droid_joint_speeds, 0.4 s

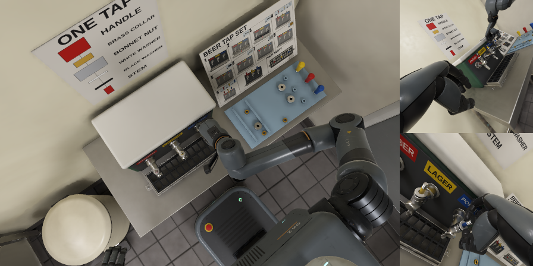R joints 19 47 -64 122 -4 -82 79, 458 -120 982, 3 -11 -99, 100 -8 4, 10, tips 17 28 107, 25 63 108, 6 45 66, -13 41 58. L joints -40 41 9 93 -49 58 69, 330 371 976, 37 -39 -84, -61 59 -54, 22, tips 17 -27 123, 25 -66 124, 6 -66 125, -14 -66 121. Torso joints 842. Base. Camera 316 44 2107, 15 -13 -98, -65 -76 0

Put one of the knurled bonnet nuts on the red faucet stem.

[0.04, 0.13, 0.13, 0.30, 0.19, -0.17, -0.06, 0.90, 0.000, 0.000, 0.000, 0.000, 0.000, 0.000, 0.000, -0.001, 0.011, 0.000, -0.001, 0.013, 0.00, 0.00, 0.00, 0.00, 0.00, 0.00, 0.00, 0.77, 0.000, 0.000, 0.000, 0.000, 0.000, 0.000, 0.000, 0.000, 0.000, 0.000, 0.000, 0.000, 0.001, 0.000, 0.000, 0.000]
